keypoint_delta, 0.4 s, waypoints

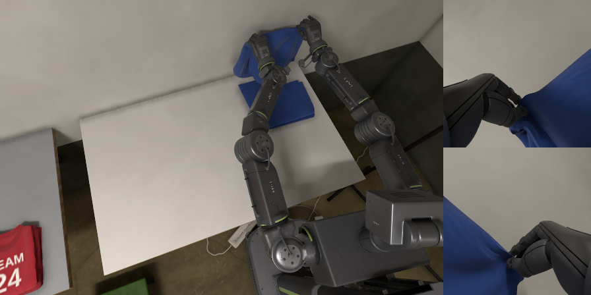R 318 765 858, -29 48 83, -16 -88 46, 0, tips 14 31 104, 18 43 106, 3 42 106, -11 39 103, -24 73 92. L 140 767 785, -29 49 82, 16 87 -46, 0, tips 17 -35 103, 18 -50 108, 1 -44 105, -11 -38 102, -23 -40 92. Base. Camera 1080, 1 92 40, 100 -1 0

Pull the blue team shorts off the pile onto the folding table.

R526407427507528478506531483t506542472i496474484m501485491r500500500l500500500 L524407429508527481506530486t503461472i497534483m504512493r500499500l500500500
